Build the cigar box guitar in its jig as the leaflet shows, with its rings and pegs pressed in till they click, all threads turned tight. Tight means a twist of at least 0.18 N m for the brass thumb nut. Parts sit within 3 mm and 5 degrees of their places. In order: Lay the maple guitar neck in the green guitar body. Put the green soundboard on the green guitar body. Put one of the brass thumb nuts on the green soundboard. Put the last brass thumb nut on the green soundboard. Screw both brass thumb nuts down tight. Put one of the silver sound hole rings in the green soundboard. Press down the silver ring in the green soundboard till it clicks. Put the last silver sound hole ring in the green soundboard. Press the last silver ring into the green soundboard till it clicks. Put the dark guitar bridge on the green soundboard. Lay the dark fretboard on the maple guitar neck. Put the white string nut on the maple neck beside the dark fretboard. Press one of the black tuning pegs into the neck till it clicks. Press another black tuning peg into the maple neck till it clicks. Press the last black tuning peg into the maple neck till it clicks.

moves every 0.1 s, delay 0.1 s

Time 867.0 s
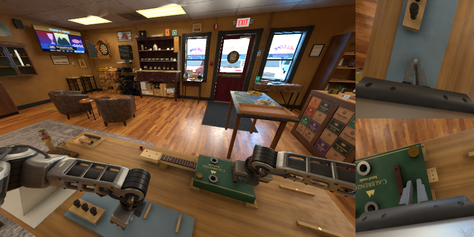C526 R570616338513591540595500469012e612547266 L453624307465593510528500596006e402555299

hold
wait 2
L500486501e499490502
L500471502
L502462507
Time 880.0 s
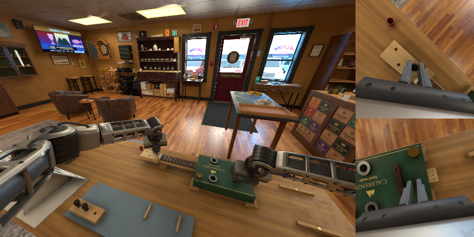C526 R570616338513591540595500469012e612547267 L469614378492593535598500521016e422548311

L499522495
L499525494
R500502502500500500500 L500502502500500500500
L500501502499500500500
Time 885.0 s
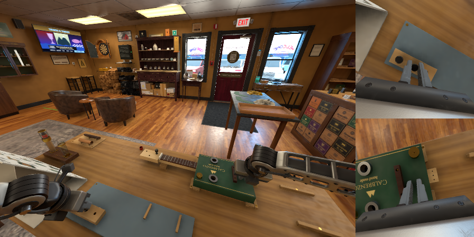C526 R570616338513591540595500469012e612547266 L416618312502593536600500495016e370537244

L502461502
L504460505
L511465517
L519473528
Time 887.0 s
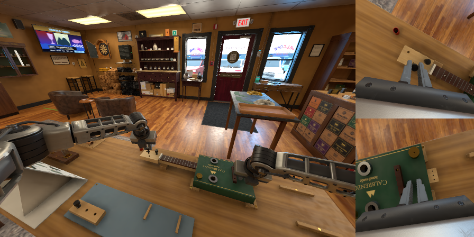C526 R570617338513591540595500469012e612548266 L460607374501593536600500495016e408545305

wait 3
L500500500
hold
hold
L500501500
L500504500
L500506500
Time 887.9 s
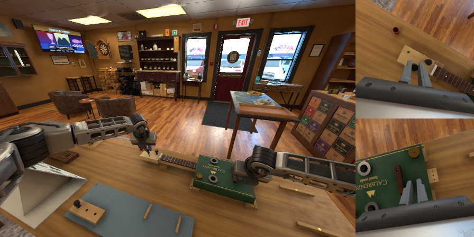C526 R570617338513591540595500469012e612548266 L459608374501593536600500495016e408546305

L501506500
L501506500
L500506500
L500506500
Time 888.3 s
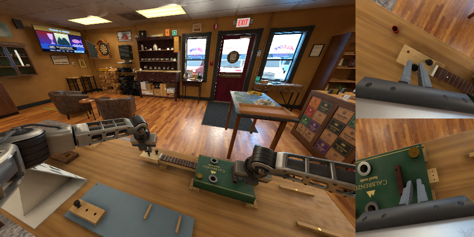C526 R570617338513591540595500469012e612548266 L460610374501593536600500495016e409547305

L500507500
L500508499
L500509499499500500500
L499509498
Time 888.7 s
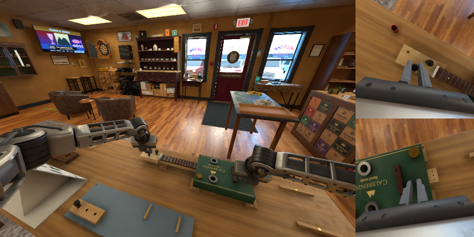C526 R570617338513591540595500469012e612548266 L460612375502593536600500495016e409548305

L499509498498500500500
L499511498
L499513497
L499515497497500501500
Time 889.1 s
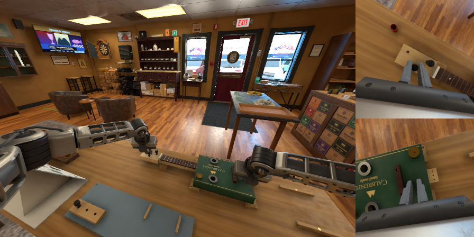C526 R570617338513591540595500469012e611548267 L460613375502593536600500495016e409548305

L499517496
L499515496
L499518495496500500500
L499520495
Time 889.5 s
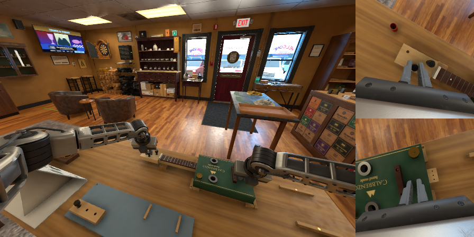C526 R570617338513591540595500469012e611548267 L460614375502593536600500495016e409549305

L499523494
R500501502 L500502502500500500500
hold
hold
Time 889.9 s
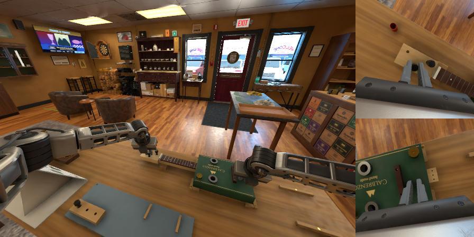C526 R570617338513591540595500469012e611548267 L460614375502593536600500496016e409549305

hold
hold
hold
L500501501500500500510
hold
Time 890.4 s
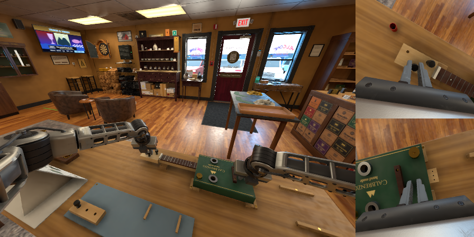C526 R570617338513591540595500469012e611548266 L460614375502593536600500495016e409549305

hold
R500501500 L499491498
L499478495
L494472488500498500500
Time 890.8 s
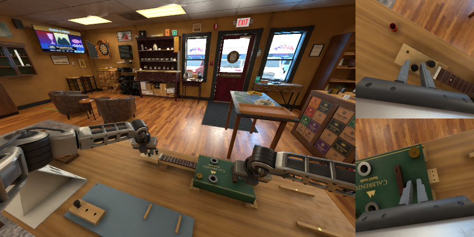C526 R570617338513591540595500469012e611548266 L460613374502593536600500495026e409548304

L487475480500496500500
L477485470500494500500
L470494463500492500500
L466501459499490500500
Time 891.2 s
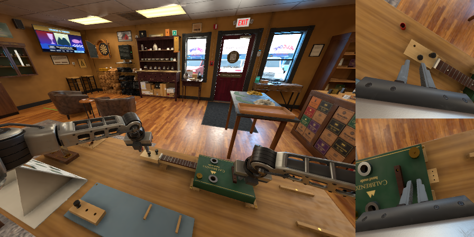C526 R570617338513591540595500469012e611548266 L454603366500593536600499501026e400544299

L466503459499489500500
L466502459500490500500
L466502458500490501500
L465503458499490501500
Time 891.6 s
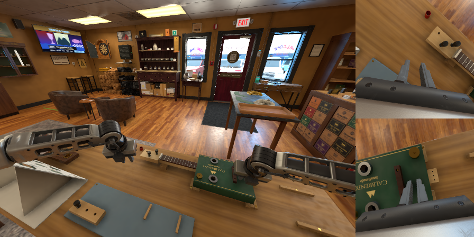C526 R570617338513591540595500469012e612548266 L440604349495593536599499515026e386543285

L466503459499490500500
L466502459500490500500
L466502458500490500503
L466502458500490500500
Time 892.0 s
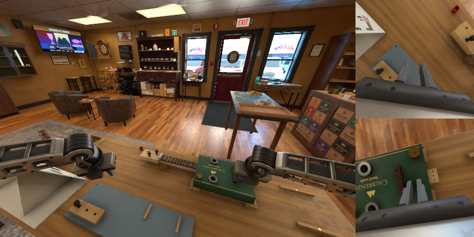C526 R570617338513591540595500469012e612548266 L425604331489593535595500530026e375541267

L466502459499490501500
L470507467499491501500e493492458
L476514478500493500500e496496470
L485513489
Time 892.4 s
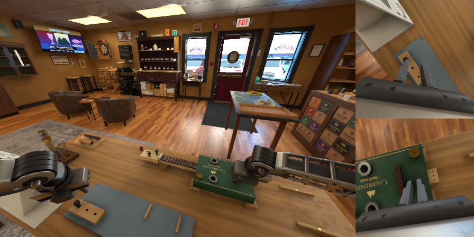C526 R570617338513591540595500469012e612547266 L411606314484593533590500543029e370536247

hold
hold
L500500500
hold
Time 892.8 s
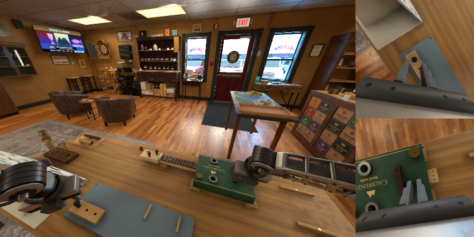C526 R570617338513591540595500469012e612548266 L407609311483593533589500546029e370536242

L499507502
L497516506499499500500
L496521507
L496520507
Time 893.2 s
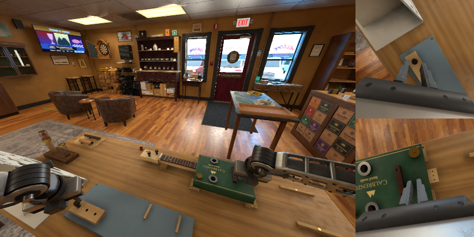C526 R570617338513591540595500469012e612548266 L407614313483593532589500547029e370537244

L497515505
L499509504
L499504502
hold
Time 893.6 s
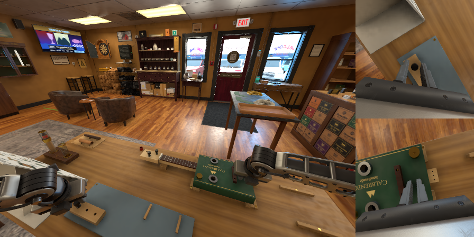C526 R570617338513591540595500469012e612548266 L405619315483593532588500547029e371538248

hold
L501500500500500500494
hold
hold
L500500500
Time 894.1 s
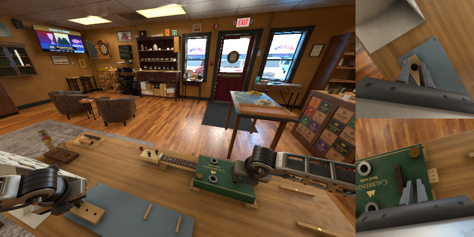C526 R570617338513591540595500469012e612548266 L406619314483593532588500547023e371538249

L500500500500500500477
hold
hold
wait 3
L500485500
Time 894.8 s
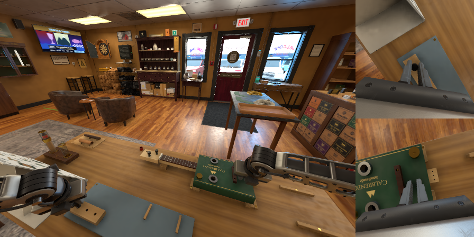C526 R570617338513591540595500469012e612548266 L406619314483593532588500547016e371538249

L500468501
L502459503
L506459508500501500500
L514465520500504501500
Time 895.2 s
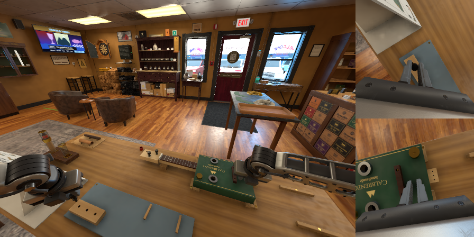C526 R570617338513591540595500469012e612548266 L406606315483593532588500547016e370536245

L523475533500508501500
L529487542500510500500
L533496546500510500500
L534499547501510500500
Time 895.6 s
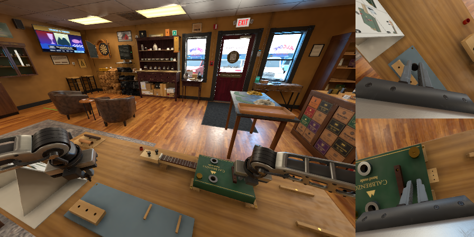C526 R570617338513591540595500469012e612548266 L416597329486593533593501536016e372538257

L534500547501511500500e520503548
L533500547501511500500e523502544
L533500547501510500500e526502542
L533501546500510499500e529502540
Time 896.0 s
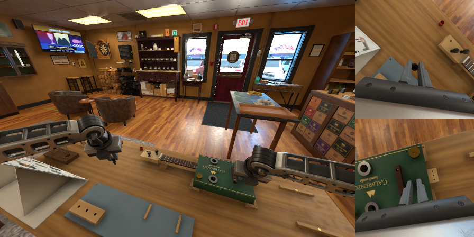C526 R570617338513591540595500469012e611548266 L431597350492593536598501521016e381541279

L533500547501510500500
L533500547501510500500
L533501546501510500500
L530508542501510500500
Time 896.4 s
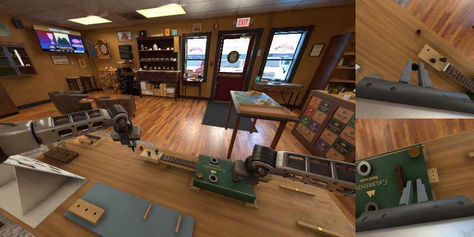C526 R570616338513591540595500469012e612547266 L445596370497593536600501506016e395541295

L526515537501509500500
L516524524
L507529511
L500521503
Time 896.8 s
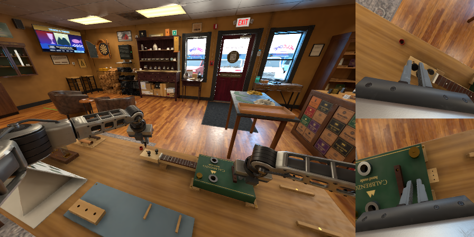C526 R570616338513591540595500469012e611547266 L454603382501593537600501496016e409544305

hold
hold
hold
L500501500
L500503500499501499500
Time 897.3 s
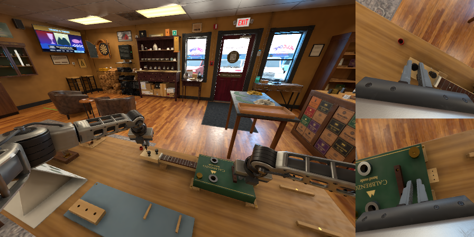C526 R570616338513591540595500469012e612547266 L454607383501593537600501497016e410547306

L500505500
L500506501
L500506501
L500506501
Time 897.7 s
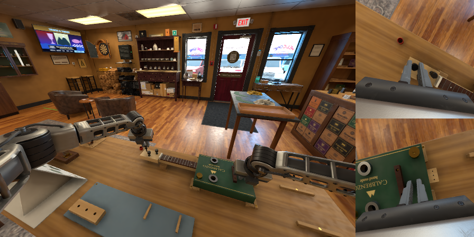C526 R570616338513591540595500469012e612547266 L454608383502593537600500496016e411547306

L500506500
L500506500
L500506500
L500508499499500500500
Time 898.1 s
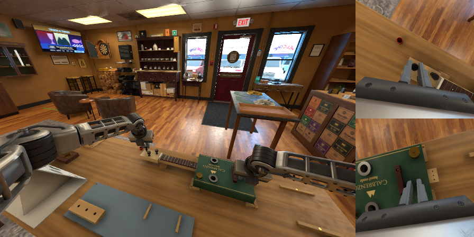C526 R570616338513591540595500469012e612547266 L454611383502593537600500496016e411548306

L500509499
L500510498498500500500
L500510498
L500512497
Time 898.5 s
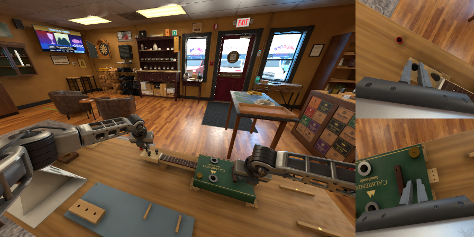C526 R570616338513591540595500469012e612547266 L454612383502593537600500496016e411549306

L500513497497500500500
L500515496
L500517496
L500516495497500501500
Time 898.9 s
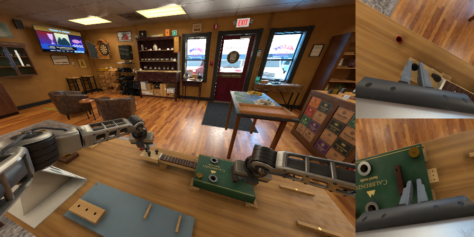C526 R570616338513591540595500469012e612547267 L454613383502593537600499496016e411550306

L500519495496500501500
L499521494
L499524494495500500500
L499526493
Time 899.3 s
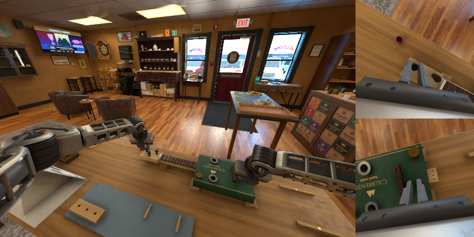C526 R570616338513591540595500469012e611547267 L454614384501593537600500496016e412550307

L500502502500500500500
hold
hold
hold
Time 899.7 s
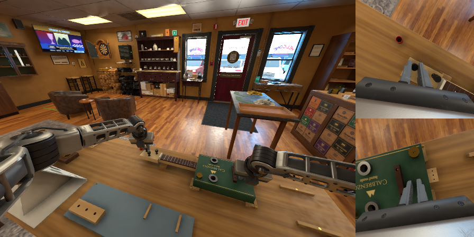C526 R570616338513591540595500469012e612547266 L454613383502593537600500496016e412550306

hold
hold
L500501501
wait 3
L500500500
hold
hold
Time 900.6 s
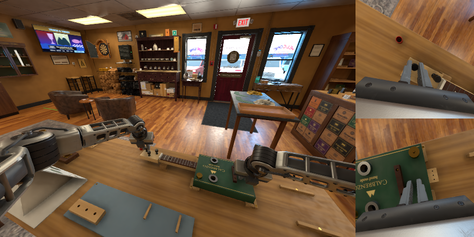C526 R570616338513591540595500469012e612547266 L454613383502593537600500496016e412550306

hold
L500501501500500500510
hold
L500500500
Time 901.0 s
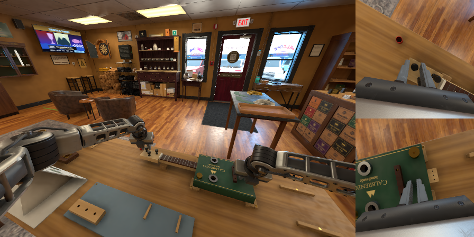C526 R570616338513591540595500469012e612547266 L454613383502593537600500496026e412550306

R499491499 L500491498
R498479495500500500508 L499479496500500500504
R497469488 L499471489
R496468479500500500518 L499469480500500500512
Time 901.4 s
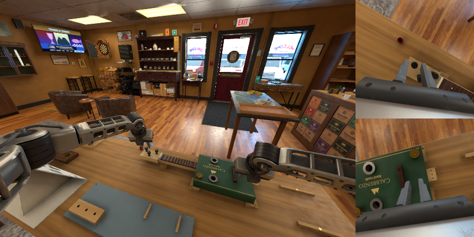C526 R570610336513591540595500469020e612546265 L454608382502593537600500496030e410548305

R496471469 L498471469
R494476459500500500512 L497475458499500500508
R494480457 L497479456
R495483461e511491482 L497483461
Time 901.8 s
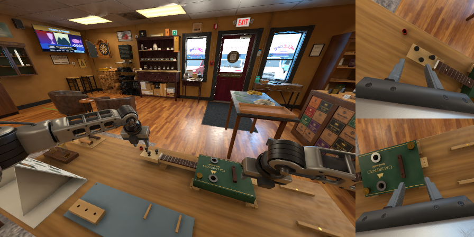C526 R567599322513591540595500469050e617541259 L453596367502593537600500496050e400543300

R497490475e507491489 L498490475
R499497489e502496496 L499496489
hold
hold
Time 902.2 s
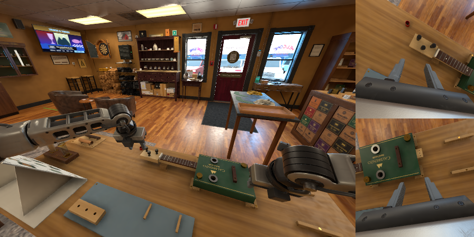C526 R566595313513591540595500469050e621538253 L452592359502593537600499496050e394541295

hold
hold
hold
hold
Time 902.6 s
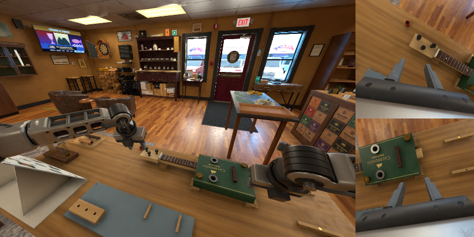C526 R566595313513591540595500469050e620538253 L452592359502593536600500496050e394541295

hold
hold
hold
hold
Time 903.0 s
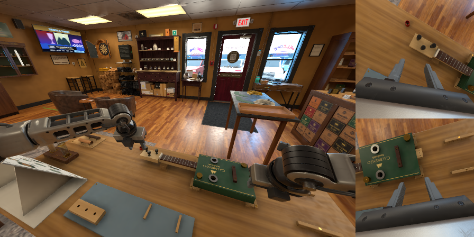C526 R566595313513591540595500469050e620538254 L452592359502593536600500496050e394541295

done
